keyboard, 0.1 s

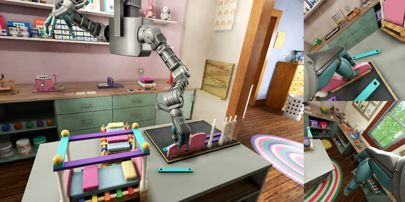R -448 -10 867, 0 100 0, -56 0 -83, 96, tips 15 -12 123, 21 106 124, 4 106 125, -13 107 122. L 148 438 639, 0 100 0, -43 0 90, 0, tips 16 -36 124, 16 -57 125, 6 -44 67, -10 -40 59. Base. Camera 507, 2 34 94, 100 -6 0

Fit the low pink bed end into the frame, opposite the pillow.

L> a6 r10 w1
